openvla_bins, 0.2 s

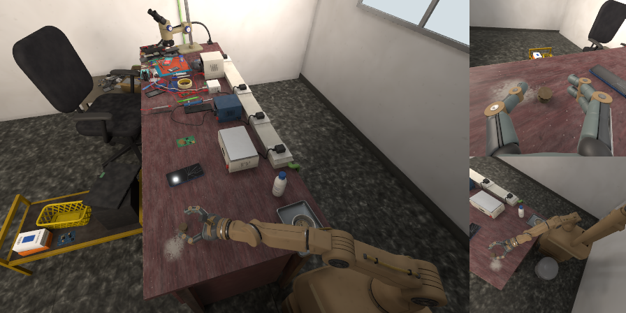R -155 212 694, -92 0 39, 20 -86 47, 58, tips 0 -37 122, 10 35 123, -10 36 123. Camera 715, 1 -67 -74

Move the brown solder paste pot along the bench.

126 129 129 128 126 129 139 128 128 128 128 128 128 128 128 128
